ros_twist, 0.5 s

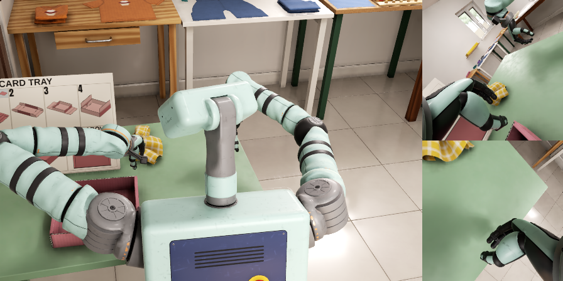R 603 -141 64, -71 -2 -70, 70 1 -71, 18, tips 13 24 105, 18 55 105, 3 54 106. L 514 166 111, 21 -5 -98, -91 36 -22, 36, tips 13 -15 105, 18 -64 105, 3 -64 105. Base. Camera -636 157 972, 81 -14 -57, -16 -99 3

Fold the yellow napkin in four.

right_twist: {linear: {x: 0.000, y: -0.001, z: 0.000}, angular: {x: 0.00, y: 0.00, z: 0.00}}
right_gripper: {position: 0.017}
right_thumb: {thumb_x: 0.000, thumb_y: 0.000, thumb_z: 0.000}
right_index: {index_x: 0.000, index_y: 0.000, index_z: 0.000}
right_middle: {middle_x: 0.000, middle_y: 0.000, middle_z: 0.000}
left_twist: {linear: {x: 0.050, y: -0.072, z: -0.015}, angular: {x: -0.06, y: -0.21, z: 0.59}}
left_gripper: {position: 0.036}
left_thumb: {thumb_x: 0.000, thumb_y: 0.000, thumb_z: 0.000}
left_index: {index_x: 0.000, index_y: 0.000, index_z: 0.000}
left_middle: {middle_x: 0.000, middle_y: 0.000, middle_z: 0.000}
cmd_vel: {linear: {x: 0.000, y: 0.000}, angular: {z: 0.000}}
